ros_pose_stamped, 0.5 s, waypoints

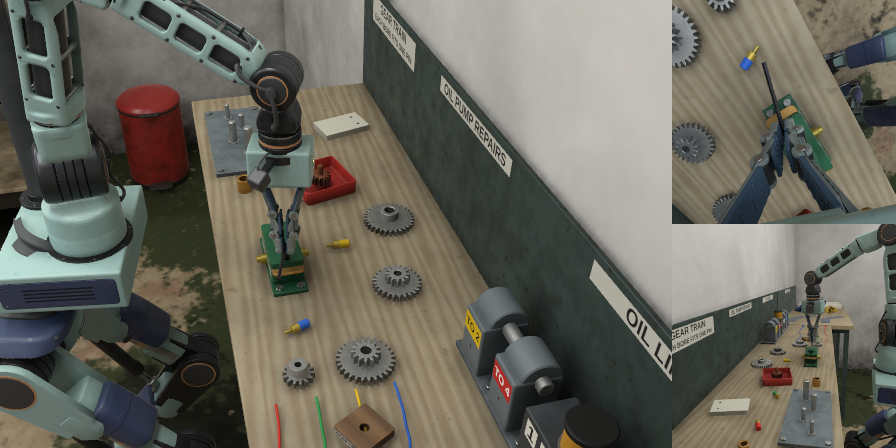R 378 -127 98, -1 0 -100, -99 15 1, 4. Base. Camera 387 -1051 814, 6 80 -60, 100 -8 0
pose: {position: {x: 0.3776, y: -0.1267, z: 0.0978}, orientation: {x: 0.652, y: -0.759, z: 0.000, w: 0.004}}
gripper: {position: 0.0041}
base: {forward: 0.0000, left: 0.0000, turn_left: 0.000}

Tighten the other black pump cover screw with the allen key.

pose: {position: {x: 0.3763, y: -0.1246, z: 0.0978}, orientation: {x: 0.574, y: -0.819, z: 0.001, w: 0.001}}
gripper: {position: 0.0000}
base: {forward: 0.0001, left: 0.0001, turn_left: 0.000}
